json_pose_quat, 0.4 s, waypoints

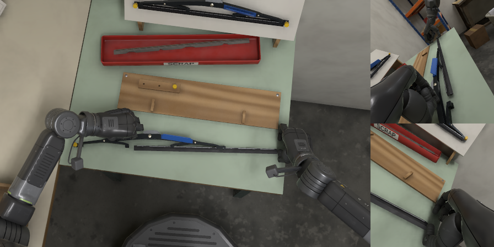R 439 -253 -1, 6 18 -98, 100 4 7, 11, tips 17 28 106, 18 66 107, 6 44 74, -9 40 66, -21 39 60. L 433 154 24, 6 -29 -95, -17 94 -30, 0, tips 21 -44 80, 19 -39 120, 6 -43 74, -10 -41 66, -23 -38 60. Base. Camera 174 -1 1272, 24 1 -97, 7 -100 0
{"right": {"position": [0.439, -0.253, -0.001], "rotation": [0.039, -0.686, -0.721, -0.085], "gripper": 0.011, "thumb": [0.017, 0.028, 0.106], "index": [0.018, 0.066, 0.107], "middle": [0.006, 0.044, 0.074], "ring": [-0.009, 0.040, 0.066], "little": [-0.021, 0.039, 0.060]}, "left": {"position": [0.433, 0.154, 0.024], "rotation": [0.015, -0.089, 0.985, -0.149], "gripper": 0.000, "thumb": [0.021, -0.044, 0.080], "index": [0.019, -0.039, 0.120], "middle": [0.006, -0.043, 0.074], "ring": [-0.010, -0.041, 0.066], "little": [-0.023, -0.038, 0.060]}, "base": [0.000, 0.000, 0.000]}

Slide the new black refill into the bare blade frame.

{"right": {"position": [0.439, -0.230, -0.002], "rotation": [0.040, -0.686, -0.721, -0.085], "thumb": [0.017, 0.029, 0.106], "index": [0.018, 0.065, 0.107]}, "left": {"position": [0.432, 0.155, 0.016], "rotation": [0.015, -0.088, 0.985, -0.147], "thumb": [0.022, -0.044, 0.081], "index": [0.016, -0.045, 0.123], "little": [-0.022, -0.038, 0.060]}}
